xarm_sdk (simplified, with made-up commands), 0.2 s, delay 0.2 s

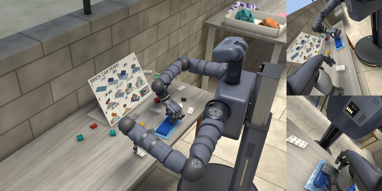R 325 30 42, -1 0 -100, -100 9 1, 21, tips 17 22 106, 17 72 107, 6 43 74, -10 40 64, -22 40 57. L 358 420 163, 0 0 -100, -18 98 0, 76, tips 15 -1 124, 24 -93 125, 6 -93 125, -10 -40 66, -21 -39 60. Base. Camera -128 1362 1177, 36 -74 -57, -90 -44 0
right.set_servo_cartesian([324.6, 30.5, 42.3, 179.4, 0.0, -95.3])
right.set_gripper_position(187)
right.move_thumb(16.8, 21.6, 106.1)
right.move_index(16.6, 72.0, 107.4)
right.move_middle(6.1, 43.5, 73.7)
right.move_ring(-10.3, 40.2, 63.6)
right.move_little(-22.0, 39.9, 57.5)
left.set_servo_cartesian([357.8, 420.3, 163.2, 179.9, -0.2, -169.8])
left.set_gripper_position(676)
left.move_thumb(15.0, -1.3, 124.0)
left.move_index(23.7, -92.5, 125.1)
left.move_middle(6.3, -92.7, 125.2)
left.move_ring(-9.8, -40.3, 66.3)
left.move_little(-21.0, -39.2, 59.6)
base.move(0.0, 0.0, 0.0)

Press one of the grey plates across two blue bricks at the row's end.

right.set_servo_cartesian([324.6, 30.4, 39.7, 178.9, -0.3, -95.3])
right.set_gripper_position(26)
right.move_thumb(17.8, 33.6, 106.1)
right.move_index(18.4, 58.4, 107.6)
right.move_middle(6.1, 43.6, 74.0)
right.move_ring(-10.3, 40.2, 65.6)
right.move_little(-21.3, 39.4, 59.1)
left.set_servo_cartesian([357.5, 419.9, 163.5, 179.9, -0.2, -169.8])
left.set_gripper_position(674)
left.move_thumb(14.8, -0.7, 123.8)
left.move_index(23.7, -93.0, 125.1)
left.move_middle(6.3, -92.6, 125.3)
left.move_ring(-10.0, -40.0, 65.4)
left.move_little(-21.6, -39.3, 59.1)
